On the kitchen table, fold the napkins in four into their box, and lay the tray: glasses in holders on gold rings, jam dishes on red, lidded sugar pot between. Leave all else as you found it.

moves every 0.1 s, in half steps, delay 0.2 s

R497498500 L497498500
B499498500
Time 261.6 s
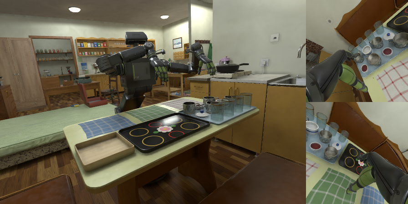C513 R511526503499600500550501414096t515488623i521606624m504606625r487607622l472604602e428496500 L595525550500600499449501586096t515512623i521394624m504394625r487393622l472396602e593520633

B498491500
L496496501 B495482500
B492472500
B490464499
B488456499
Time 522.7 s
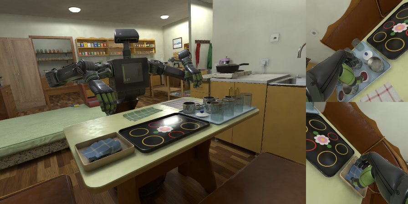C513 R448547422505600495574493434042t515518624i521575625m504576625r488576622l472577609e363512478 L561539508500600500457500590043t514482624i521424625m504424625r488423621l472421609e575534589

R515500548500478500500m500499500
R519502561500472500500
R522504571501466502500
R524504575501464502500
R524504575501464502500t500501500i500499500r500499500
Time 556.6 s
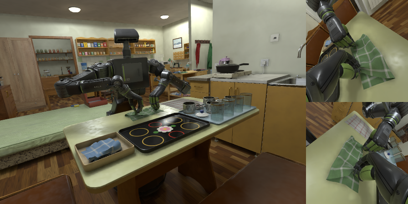C513 R468572496499600501587500549000t517545623i520559624m504552626r487551621l473554609e375525474 L500571512500600500578500562000t516458624i520442624m504449626r488450621l472448609e561554579

hold
hold
hold
hold
hold
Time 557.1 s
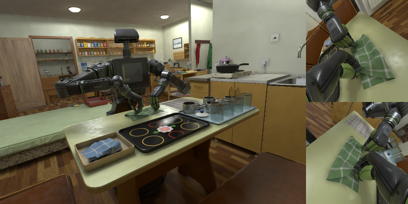C513 R468572496499600501587500549000t517545623i520559624m504552626r487551621l473554609e375525474 L500571512500600500578500562000t516458624i520442624m504449626r488450621l472448609e561554579

hold
hold
hold
hold
hold
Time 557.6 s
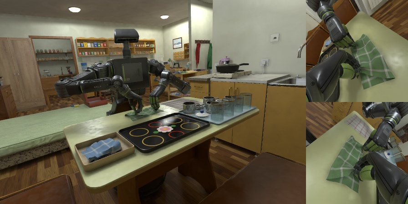C513 R468572496499600501587500549000t517545623i520559624m504552626r487551621l473554609e375525474 L500571512500600500578500562000t516458624i520442624m504449626r488450621l472448609e561554579

hold
hold
hold
hold
hold
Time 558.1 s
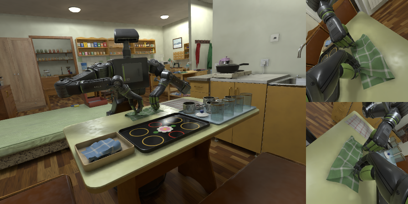C513 R468572496499600501587500549000t517545623i520559624m504552626r487551621l473554609e375525474 L500571512500600500578500562000t516458624i520442624m504449626r488450621l472448609e561554579

R500494503 L498494504
R500488503499500498500 L498490507500496500500
R498478504 L498484513500492500500
R497470505 L497478518500490500500
R498466507500502500500 L497474521500490500500
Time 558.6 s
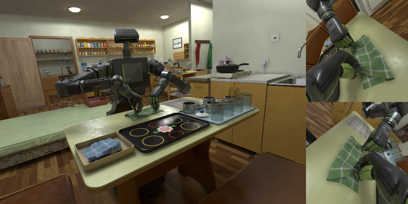C513 R468571496500600501587500549000t517545623i520559624m504552626r487551621l473554609e375525474 L500570512500600500578500563000t516458624i520442624m504449626r488450621l472448609e561554579

R498464507 L497472521500488500500
R498464507499502498500 L497472521500488500500
R498464507 L497470521500488500500
R498464507 L496470520500490500500
R497468508 L495472518500492500500
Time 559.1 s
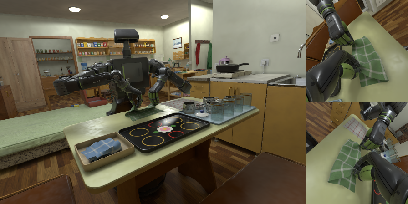C513 R468562497500600500588500548000t517545623i520559624m504552626r487551621l473554609e374522473 L499564517500600500571500571000t516458624i520442624m504449626r488450621l472448609e563553579

R498470510 L496472517500492500500
R497474508 L496474514500494500500
R498480507 L496482511500496500500
R500486503 L498488507
hold
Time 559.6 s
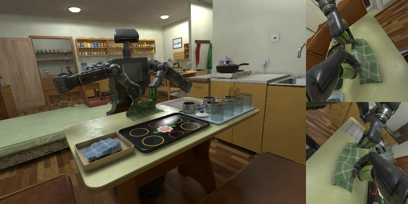C513 R467554499501600500588500548000t517545623i520559624m504552626r487551621l473554609e374519472 L498557521500600500565500576000t516458624i520442624m504449626r488450621l472448609e564550577

L500496503
R500498503
L500498503500498500500
hold
hold
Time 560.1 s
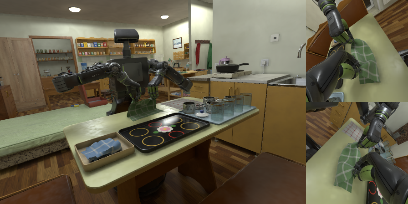C513 R467553499501600500588500548000t517545623i520559624m504552626r487551621l473554609e375518472 L498555522500600500564500577000t516458624i520442624m504449626r488450621l472448609e564549577

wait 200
R500504500 L500502500
R500510500 L500508500500502500500
R500518497 L500516497
R500526497498498501500 L500520497500502500500
R502532496 L502526496500504500500
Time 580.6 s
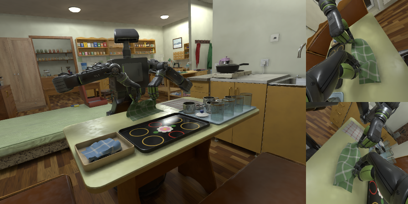C513 R467555499501600500588500548000t517545623i520559624m504552626r487551621l473554609e375519472 L498557522500600500564500577000t516458624i520442624m504449626r488450621l472448609e564550577

R502534496 L503528495
R502532493500498500500e500510503 L503526492500504500500
R504530489e501506502 L504524489497504500500
R505528485500496500500 L507524486497504500500
R507524483500494500500 L508522485498504501500
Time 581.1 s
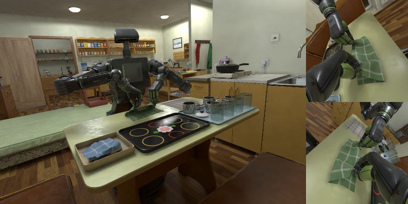C513 R468563497500600500587500549000t517545623i520559624m504552626r487551621l473554609e374522473 L498564520500600500567500575000t516458624i520442624m504448626r488450621l472448609e563552581

R507524483 L510520481498504501500
R507524483500496497500 L508520482498504501500
R505522485500496497500 L507520486500504500500
R505520488500496500500 L505520488500504500500
R503518492 L503518492
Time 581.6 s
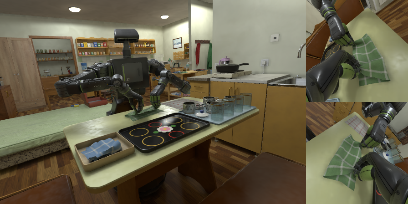C513 R470571492501600500585499553000t517545623i520559624m504552626r487551621l473554609e376525473 L501570515499600499569501572000t516458624i520442624m504448626r488450621l472448609e563554583

R503518495500498500500 L505518496498502501500
R502518499 L503516497498502501500
R502516499 L502516499
R502510499499498498500 L500510500
R500504500 L500506500
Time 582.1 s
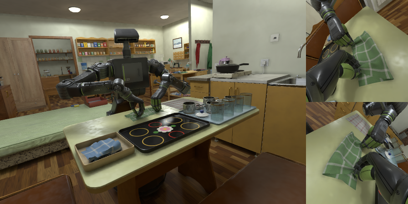C513 R471577490501600501584499554000t517545623i520559624m504552626r487551621l473554609e377528473 L502576513499600499571502570000t516458624i520442624m504448626r488450621l472448609e562556585

hold
R498500501 L500500503500502500500
hold
hold
hold
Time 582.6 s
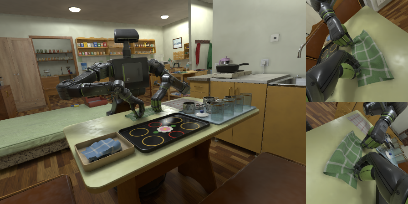C513 R471577489501600500583499555000t517545623i520559624m504552626r487551621l473554609e377528474 L502577513499600499572502570000t516458624i520442624m504448626r488450621l472448609e562556585

R500500503
R500502503 L500502500
R500504503 L498504501
R500504500 L498504501
Rt500510496m500496498r500501500 L501500504t501485494i500505499m500506497r500499500l500499500
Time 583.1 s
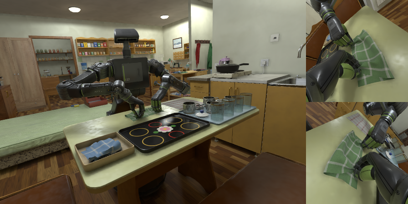C513 R471578490501600500583499555000t517545623i520559624m504552626r487551621l473554609e377528474 L502577512499600499572502570000t516458624i520442624m504448626r488450621l472448609e562556585

R494498500t499502499i500497500m500500499r500504500l499503500 L507498508t500494497i500503500m500500498r500495500l500496500
R493498498t498490501i501502500m500508499r500509500l500506500 L509498511t499508500i500497501m500491499r500489500l499490500
R493498498t498486502i501503501m500510500r500509500l499510500 L509498511t499512501i500495501m500489500r500489500l500491500
R495498497t499482502i500508501m500513500r500510500l500508500 L509498511t499516501i501492501m500486500r500491500l501488500
R495498497t500489501i500506501m500508500r500507500l500508500 L508498509i501493500r500491500l501491500
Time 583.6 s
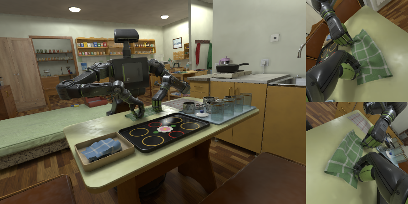C513 R470578489501600500583499555002t516541623i521559625m504556625r487558621l473558609e376529474 L503578514499600499572502570004t516461624i520441625m504444625r488443621l472441609e562556587

R495498497t500489500i500507500m500508500r500508500l500509500 L508498509t500509500i500492500m500492500r500490500l500490500
R493498498t500492500l500507500 L508498509m500495500l500493500
R493498498t500490499i500506500m500506500r500506500l500507500 L508498509t500507500i500494500m500494500r500493500l500493500
R496498498 L505498509i500496500
R497498500t500497500m500502500 L504498507t500503500
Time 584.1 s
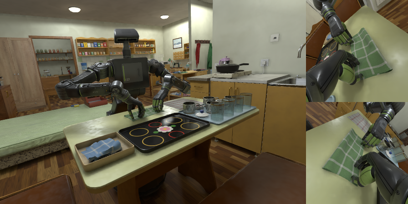C513 R468578488501600500583499555031t515523624i521569625m504570625r487569621l472571609e375528474 L505578516499600499572502570033t515477625i521429626m504429625r488429621l472427609e564555591

Rt500502501
hold
hold
hold
hold
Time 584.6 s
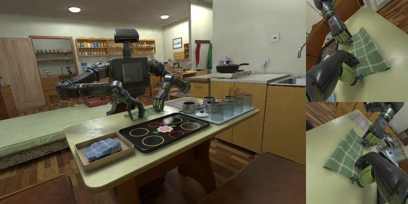C513 R468578488501600500583499555037t515521625i521572626m504572625r487572621l472575609e374528475 L506578517499600499572502570040t515481624i521426626m504426625r488425621l472424609e564554592

hold
R500494500 L501494502
R500490500 L501490502
R498482501 L503482503
R500476503r500501500l500501500 L503474503
R501472504 L507466502500494500500
R502472509t500499500i500502500m500502500r500502500l500502500 L514462501500488500500t500501500i500499500m500499500r500499500l500499500
